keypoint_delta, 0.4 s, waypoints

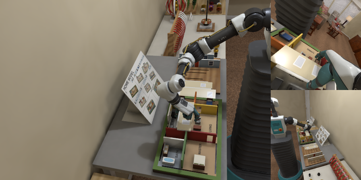R 162 948 912, -2 100 7, 95 4 -30, 89, tips 15 -5 124, 24 98 126, 7 99 125, -10 40 66, -21 39 59. Base. Camera 1078, -7 62 78, 99 12 0

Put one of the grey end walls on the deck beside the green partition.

R569482458521502516488497467t500500500i500500500m500500500l500500500 B500500500
